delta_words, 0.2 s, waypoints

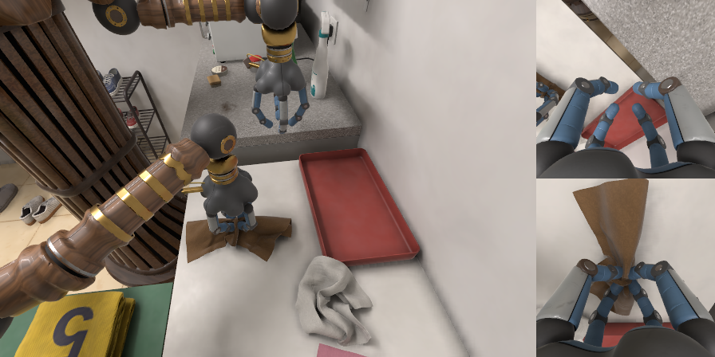R -111 555 359, 0 100 0, 64 0 77, 13, tips 0 -18 174, 15 0 173, 1 15 174, -15 -1 173. L 15 420 611, 0 100 0, -9 0 100, 43, tips 0 32 179, 31 0 178, 0 -31 179, -32 0 179. Base. Camera 1419, -4 74 68, 100 5 0

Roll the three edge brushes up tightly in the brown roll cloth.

R close 4t500501500i499500500m500497498r502501500 L right 0t500500500i500500500m500500500r500500500 B500500500
